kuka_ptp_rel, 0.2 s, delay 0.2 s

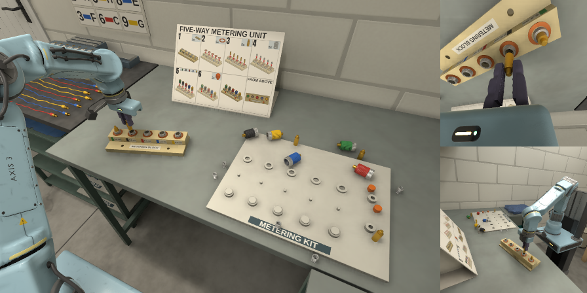R joints -46 41 -29 86 3 69 -7, 565 270 94, 1 0 -100, 1 100 0, 13. Torso joints 445. Base. Camera 118 -313 599, 63 33 -70, 42 -91 -5

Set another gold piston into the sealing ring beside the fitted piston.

PTP_REL {A1 0.22, A2 0.29, A3 0.30, A4 0.42, A5 0.65, A6 -0.85, A7 -0.03}
GRIP(10.3)
